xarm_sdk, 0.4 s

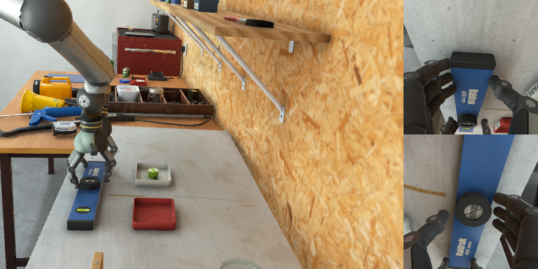R 431 -293 788, 1 1 -100, -100 8 -1, 68, tips 0 -43 145, 23 41 146, 0 43 146, -23 42 147. L 484 -134 771, -10 -28 -96, 94 -35 0, 54, tips 0 37 145, 23 -36 147, 0 -34 147, -23 -29 146. Base. Camera 147 -1470 1320, 45 84 -30, 89 -45 8
right.set_servo_cartesian([431.3, -292.6, 788.5, -179.7, 0.5, -94.7])
right.set_gripper_position(458)
right.move_thumb(0.0, -43.1, 145.1)
right.move_index(23.0, 41.4, 146.3)
right.move_middle(0.0, 42.6, 146.4)
right.move_ring(-23.0, 42.0, 146.7)
left.set_servo_cartesian([483.9, -134.3, 771.3, 179.8, 17.2, 69.4])
left.set_gripper_position(361)
left.move_thumb(0.0, 36.8, 144.6)
left.move_index(23.0, -35.7, 146.5)
left.move_middle(0.0, -34.5, 146.5)
left.move_ring(-23.0, -29.5, 145.9)
base.move(0.0, 0.0, 0.0)

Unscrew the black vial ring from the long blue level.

right.set_servo_cartesian([431.5, -293.9, 788.5, -180.2, 0.8, -145.3])
right.move_thumb(0.0, -44.0, 145.0)
right.move_middle(0.0, 41.7, 146.4)
right.move_ring(-23.0, 42.3, 146.8)
left.set_servo_cartesian([484.4, -134.0, 770.0, 179.7, 16.7, 69.4])
left.set_gripper_position(262)
left.move_thumb(0.0, 8.5, 137.4)
left.move_index(23.0, -16.0, 141.7)
left.move_middle(0.0, -15.8, 142.5)
left.move_ring(-23.0, -19.8, 144.6)
base.move(0.1, -0.1, 0.0)
